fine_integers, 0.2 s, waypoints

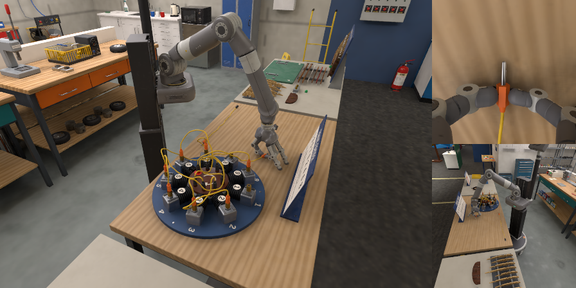R 485 -354 845, 2 -3 -100, 59 -81 4, 11, tips 0 -19 157, 30 113 166, 0 15 159, -30 113 167. Base. Camera 65 -1372 1644, 13 82 -56, 99 -16 0
48482,-35368,84487,29509,9640,91,1077,0,-1912,15713,3034,11283,16630,0,1495,15858,-3034,11288,16690,0,0,0

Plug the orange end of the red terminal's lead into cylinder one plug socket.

48435,-35282,84453,29562,9654,72,0,0,-1364,15427,3034,10474,17128,0,694,15557,-3034,10826,16962,0,0,0
